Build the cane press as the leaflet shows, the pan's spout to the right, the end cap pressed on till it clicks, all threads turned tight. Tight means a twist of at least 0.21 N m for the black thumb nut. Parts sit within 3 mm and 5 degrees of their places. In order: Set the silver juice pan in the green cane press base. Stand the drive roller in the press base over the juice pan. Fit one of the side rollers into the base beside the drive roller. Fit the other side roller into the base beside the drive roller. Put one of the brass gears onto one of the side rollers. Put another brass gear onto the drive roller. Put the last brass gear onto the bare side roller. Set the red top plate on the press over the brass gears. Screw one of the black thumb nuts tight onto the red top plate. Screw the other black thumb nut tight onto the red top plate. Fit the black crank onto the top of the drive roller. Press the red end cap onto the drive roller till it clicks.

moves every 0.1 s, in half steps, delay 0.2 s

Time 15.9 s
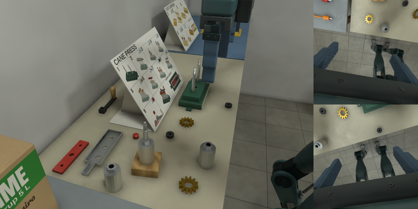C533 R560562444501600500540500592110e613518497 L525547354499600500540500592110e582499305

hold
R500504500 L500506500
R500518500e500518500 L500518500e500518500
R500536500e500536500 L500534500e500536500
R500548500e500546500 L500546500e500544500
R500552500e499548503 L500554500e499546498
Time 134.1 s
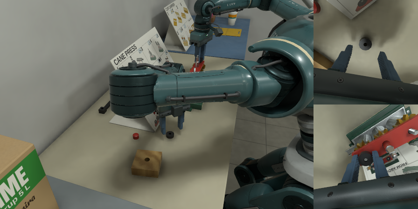C533 R544605494500600500416500446028e614545520 L508633413500600500592500540055e487555345

R500500500498618501500
R500500500499618503500
R500500500501616502500
R500500500501616502500
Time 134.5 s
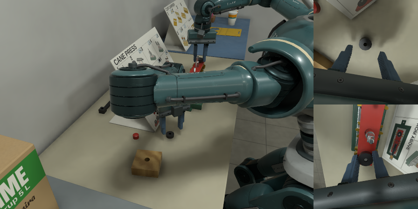C533 R544605494500600500405500530028e614541519 L508633413500600500592500540055e487555345

R500500500501610502500
R500500500501570502500
R500500500501526502500
hold
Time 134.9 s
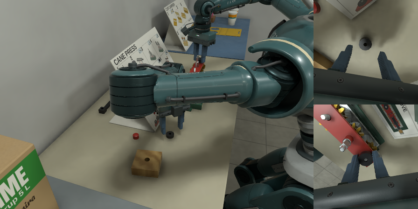C533 R544605494500600500440501580028e614539518 L508633413500600500592500540055e487555345

hold
R500500500500500500511
hold
hold
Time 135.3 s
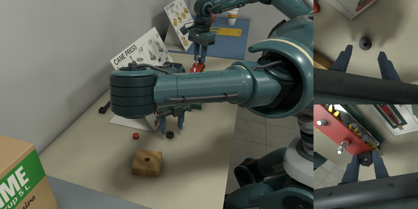C533 R544605494501600500441501581033e614539518 L508633413500600500592500540055e487555345

hold
R500500500501492502500
R500500500501452502500e503500501
R500500500500408500500
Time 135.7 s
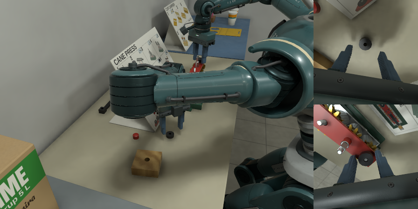C533 R544605494500600500436500577039e614539518 L508633413500600500592500540055e487555345

R500500500502388499500
R500500500502384499500
R500500500502382499500
R500500500500382500500
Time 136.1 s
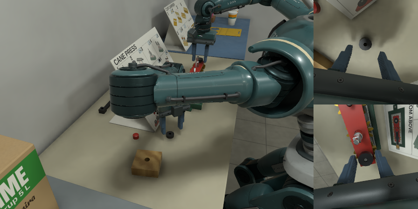C533 R544605494500600500400500505039e614542519 L508633413500600500592500540055e487555345

R501500502499382498500
R501500502502382499500
R500500500502384499500e498506501
R500500500502384499500
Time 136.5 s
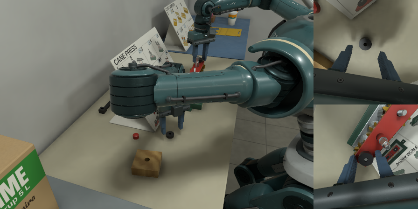C533 R544605494500600500425500434039e614546520 L508633413500600500592500540055e487555345

R499500498500382500500
R500502500500382500500
R500502500500384500500
R500500500502384499500
